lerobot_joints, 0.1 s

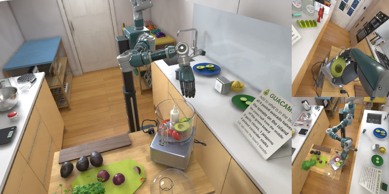R joints 89 133 -76 109 58 -92 81, 115 -686 326, 8 -3 -100, -31 -95 1, 74, tips 15 2 125, 21 92 125, 4 91 125, -12 88 122, -28 89 109. Torso joints 851. Base. Camera -342 -1436 886, 22 80 -56, 95 -31 -7
{"j1.pos": 88.7, "j2.pos": 133.4, "j3.pos": -75.8, "j4.pos": 108.9, "j5.pos": 58.3, "j6.pos": -92.2, "j7.pos": 81.4, "grip.pos": 77, "thumb_x.pos": 15.1, "thumb_y.pos": 2.2, "thumb_z.pos": 124.6, "index_x.pos": 21.2, "index_y.pos": 91.8, "index_z.pos": 125.4, "middle_x.pos": 3.7, "middle_y.pos": 90.9, "middle_z.pos": 125.1, "ring_x.pos": -12.2, "ring_y.pos": 87.6, "ring_z.pos": 121.6, "little_x.pos": -27.6, "little_y.pos": 89.3, "little_z.pos": 108.8, "t1.pos": 850.7, "forward.pos": 0.0, "left.pos": 0.0, "turn_left.pos": 0.0}

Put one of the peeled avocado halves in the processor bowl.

{"j1.pos": 88.3, "j2.pos": 132.2, "j3.pos": -73.5, "j4.pos": 98.2, "j5.pos": 56.4, "j6.pos": -92.4, "j7.pos": 78.6, "grip.pos": 62, "thumb_x.pos": 16.2, "thumb_y.pos": 16.9, "thumb_z.pos": 125.0, "index_x.pos": 20.3, "index_y.pos": 81.3, "index_z.pos": 125.5, "middle_x.pos": 3.9, "middle_y.pos": 87.1, "middle_z.pos": 124.8, "ring_x.pos": -12.3, "ring_y.pos": 88.2, "ring_z.pos": 121.6, "little_x.pos": -27.6, "little_y.pos": 89.4, "little_z.pos": 108.8, "t1.pos": 851.7, "forward.pos": 0.0, "left.pos": -0.1, "turn_left.pos": 0.0}
